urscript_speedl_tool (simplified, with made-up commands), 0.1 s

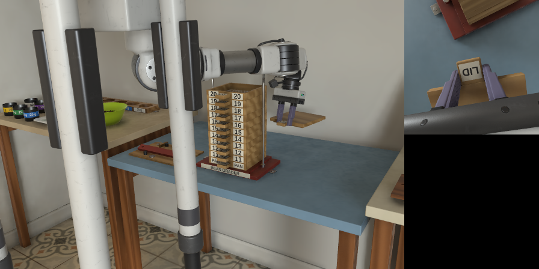R 289 401 1386, -18 97 -18, -68 1 73, 35. Base. Camera 535, -1 30 95, 100 4 0

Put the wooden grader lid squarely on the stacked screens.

speedl(in_tool([0.123, 0.025, -0.197, 0.02, 0.00, -0.06]), a=5)
rq_move(255)
set_base([0.000, 0.000, 0.00])
